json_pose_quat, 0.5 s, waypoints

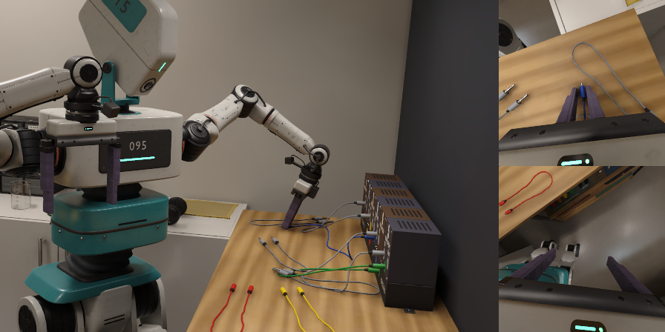R 279 -220 244, 0 0 -100, 0 -100 0, 128. L 78 642 16, -31 -16 -94, -47 88 0, 22. Base. Camera 1340 -817 552, -69 70 -18, 70 71 6
{"right": {"position": [0.279, -0.220, 0.244], "rotation": [0.000, -1.000, 0.000, 0.000], "gripper": 0.128}, "left": {"position": [0.078, 0.642, 0.016], "rotation": [0.173, 0.240, -0.954, 0.043], "gripper": 0.022}, "base": [0.000, 0.000, 0.000]}

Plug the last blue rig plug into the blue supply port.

{"left": {"position": [0.079, 0.642, 0.018], "rotation": [0.174, 0.236, -0.955, 0.042], "gripper": 0.000}}
